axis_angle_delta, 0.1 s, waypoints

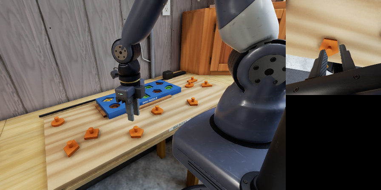R 325 195 89, 0 0 -100, 49 -87 1, 28. Base. Camera -75 392 372, 78 -47 -42, -54 -84 -6

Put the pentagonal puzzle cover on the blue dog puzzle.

position: -1.9 0.8 -1.6; rotation: 0.46 0.70 -0.55 0.8
base: 0.0 0.0 0.0
